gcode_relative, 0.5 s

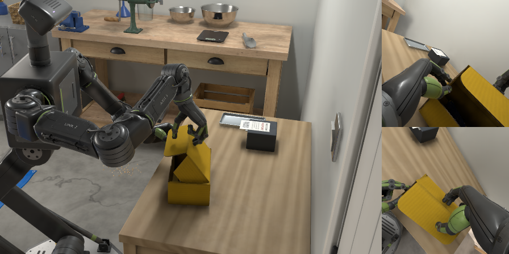R 496 -103 188, -32 -6 -95, 93 16 -32, 53, tips 15 13 124, 23 81 125, 7 81 125, -10 40 66, -21 39 60. L 477 9 111, 86 -46 -22, -49 -86 -13, 2, tips 15 -37 125, 25 -56 127, 6 -53 125, -10 -42 57, -21 -41 52. Base. Camera 552 -1324 871, -3 88 -47, 100 5 3

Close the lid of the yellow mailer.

T1 G91 G1 X-3.2 Y0.0 Z-4.8 A0.6 B-2.7 C-0.1 S52.8
T1 M100 (index) 0.9 -0.5 0.0
T2 G91 G1 X0.0 Y0.0 Z0.0 A0.0 B0.0 C0.0 S0.0
T2 M100 (thumb) -0.6 10.1 2.6
T2 M100 (index) 2.1 -8.9 2.8
T2 M100 (middle) 0.1 -1.2 0.6
